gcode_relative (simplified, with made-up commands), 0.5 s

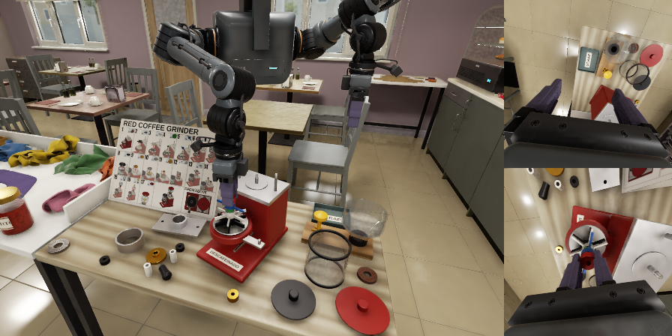R 637 -211 951, 0 1 -100, -89 45 0, 25. L 540 169 1113, 0 0 -100, 87 -50 0, 94. Base. Camera 1210 -287 1344, -86 20 -47, 22 97 1

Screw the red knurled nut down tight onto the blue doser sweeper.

T1 G91 G1 X0.4 Y-0.7 Z-2.2 A0.0 B0.0 C-1.7 S6.0
